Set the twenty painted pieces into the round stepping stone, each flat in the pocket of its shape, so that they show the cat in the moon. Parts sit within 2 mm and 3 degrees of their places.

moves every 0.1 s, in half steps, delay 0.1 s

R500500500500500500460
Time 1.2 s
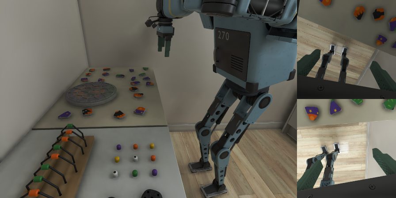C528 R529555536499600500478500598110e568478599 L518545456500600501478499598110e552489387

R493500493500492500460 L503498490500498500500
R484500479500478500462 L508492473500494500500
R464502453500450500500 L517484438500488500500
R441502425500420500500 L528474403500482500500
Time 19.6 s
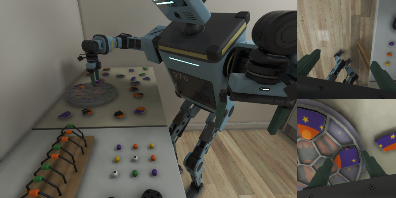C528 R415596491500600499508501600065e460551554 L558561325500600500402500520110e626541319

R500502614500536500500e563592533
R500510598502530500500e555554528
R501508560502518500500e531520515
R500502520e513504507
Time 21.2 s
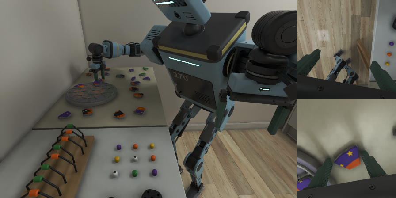C528 R415607512500600500531500595065e473564562 L558560325500600500402500520110e626541319

R500500500500500500480
hold
hold
hold
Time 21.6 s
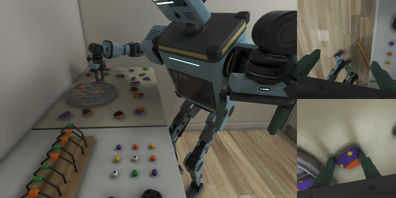C528 R415607512500600500531500595053e473564562 L558560325500600500402500520110e626541319

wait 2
R500488500500500500490
R500474500
R498456500
R498446498
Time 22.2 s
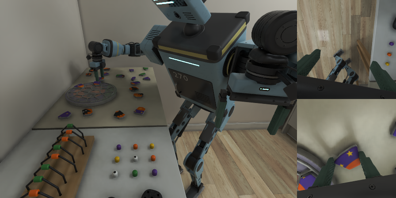C528 R415601512500600500531501595053e472564561 L558560325500600500402500520110e626541319

R495452484500498500500
R487468465500496500500
R474480434500490500500
R464486407500486500500
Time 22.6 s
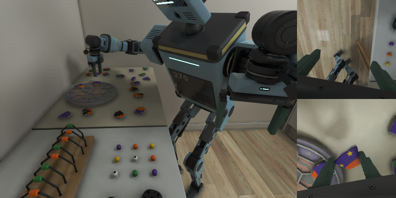C528 R412593504500600500527500596053e465556558 L558560325500600500402500520110e626541319

R459490395500486500500
R459496393500484500500
R459500393498484500500e437410419
R459500393498484502500
